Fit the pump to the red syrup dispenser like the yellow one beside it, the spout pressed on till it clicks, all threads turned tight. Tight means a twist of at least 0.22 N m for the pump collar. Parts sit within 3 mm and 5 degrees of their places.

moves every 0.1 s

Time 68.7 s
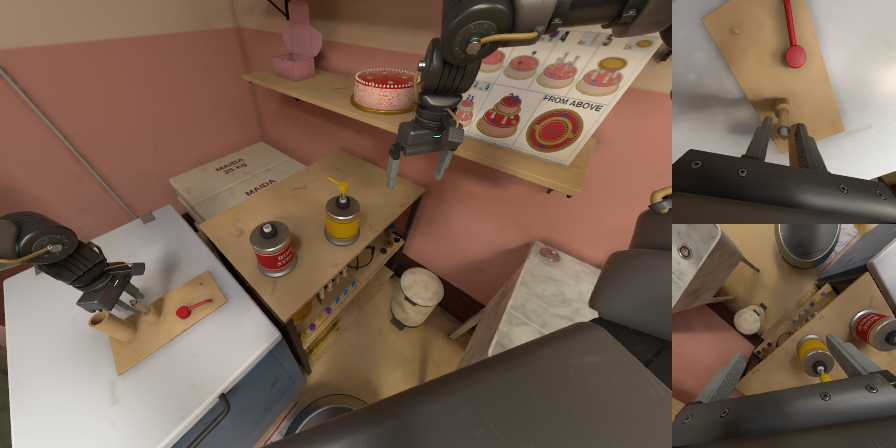C547 R542576353500600500404500472110e593497318 L358653314500600500509500400032e353549262

L500513500
L500506500
hold
hold
L501499500500500500468
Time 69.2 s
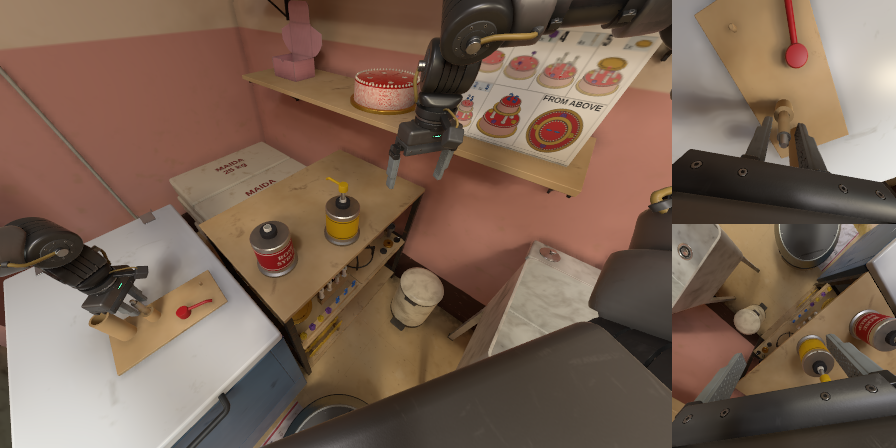C547 R542576353500600500404500472110e593497318 L358656314500600500509500400032e353551263

hold
L500500500
hold
hold
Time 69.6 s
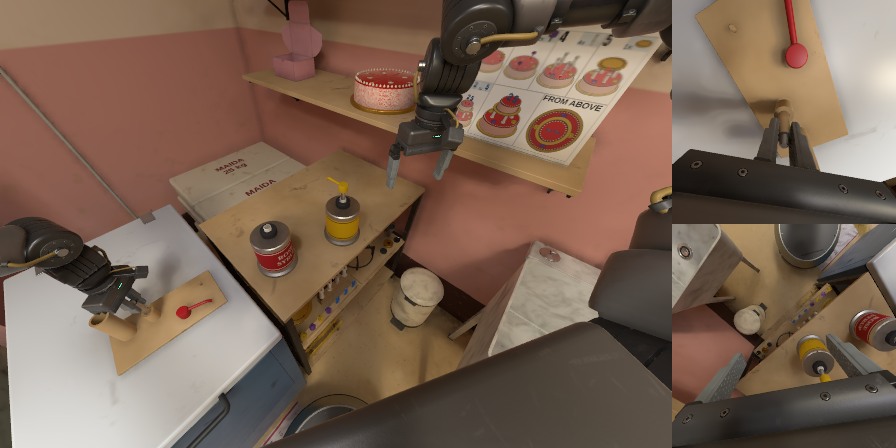C547 R542576353500600500404500472110e593497318 L358656314500600500509500400015e353551263

hold
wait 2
L500492500
L500483500
L501468500
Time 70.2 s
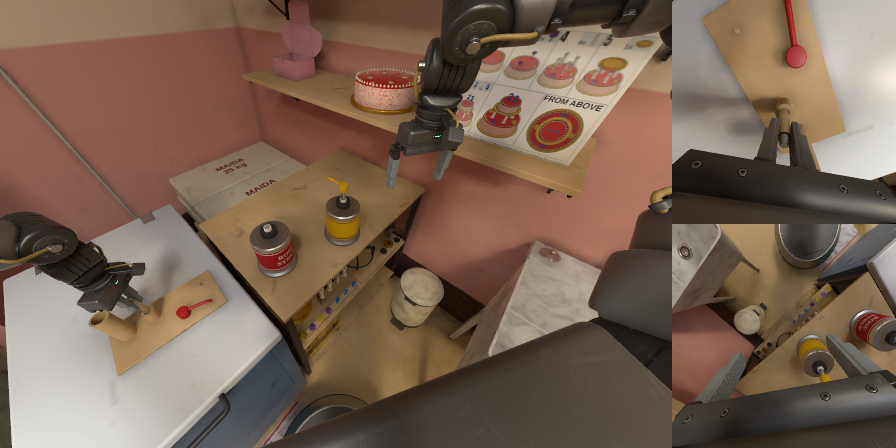C547 R542576353500600500404500472110e593497318 L358651314500600500509500400015e353549262

L502457500
L509455505500499500500
L518460511499497500500
L529468518499495500500
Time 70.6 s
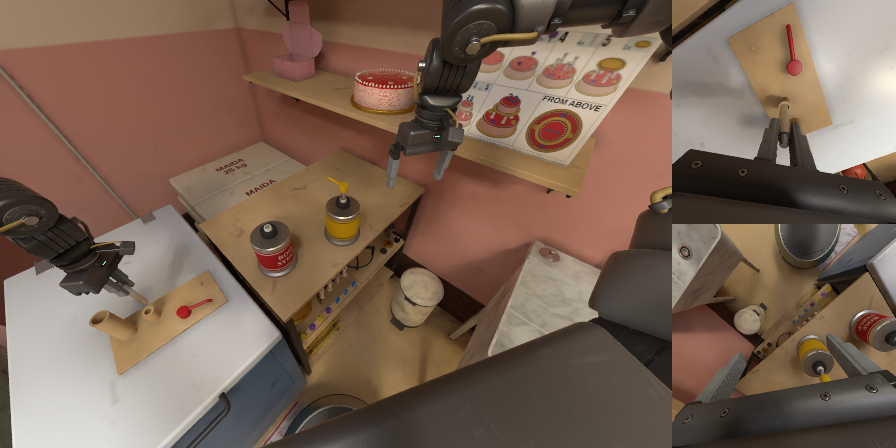C547 R542576353500600500404500472110e593497319 L362635316500600500511500401015e353540262

L537474524500494500500
L541478527500494500500
L541478526500494500500e525485528
L541478526500494500500
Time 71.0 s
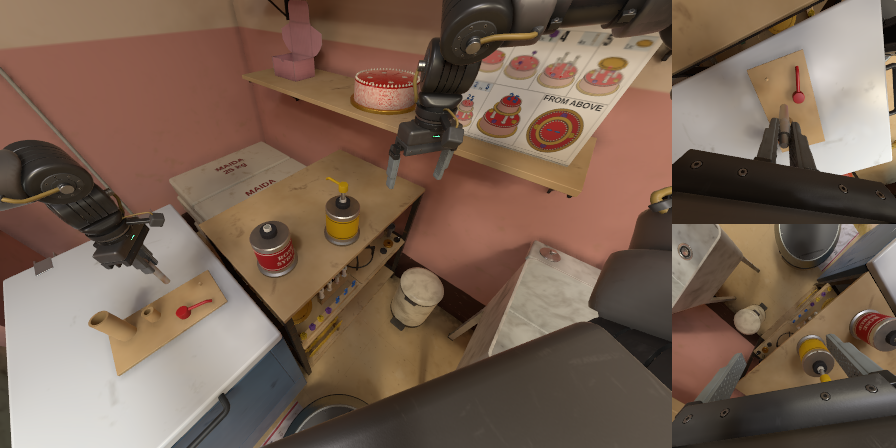C547 R542576352500600500404500472110e593497318 L378625326500600500520500402015e361534272

L542478526500494500500
L543480526500494500500e532486527
L543481527500494500500e536483526
L543483527500494500500e538487526
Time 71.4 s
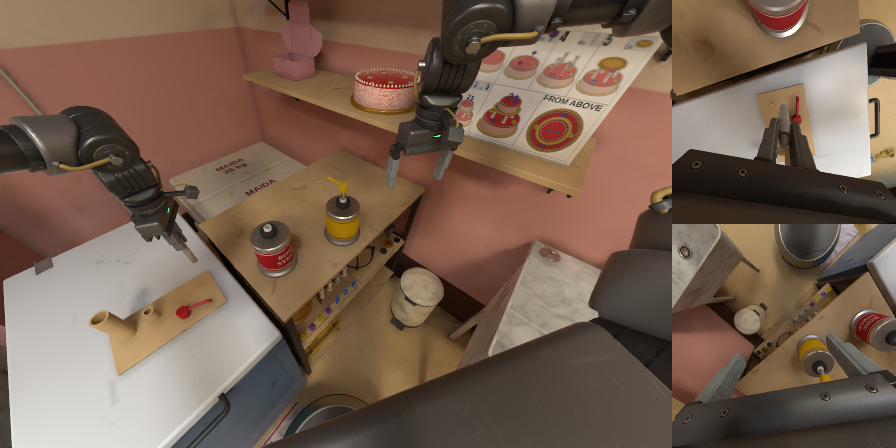C547 R542576353500600500404500472110e593497318 L399615339500600499529500404015e376527284

L543485527500494500500e538493525
L544486528501494500500e541493524
L544488528501493500500e546490522
L544489528501493500500
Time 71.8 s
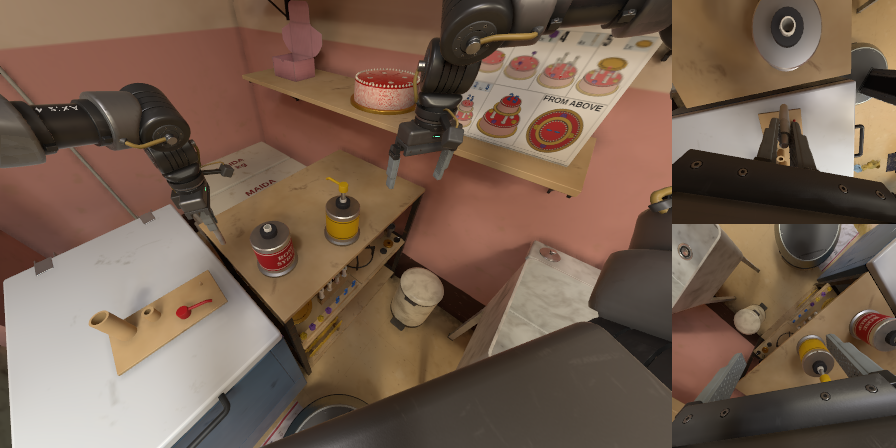C547 R542576353500600500404500472110e593497318 L417610351500600500539500408015e394524294

L544490528500494500500
L545492528500494500500
L544493527500494500500
L538494524500494500500
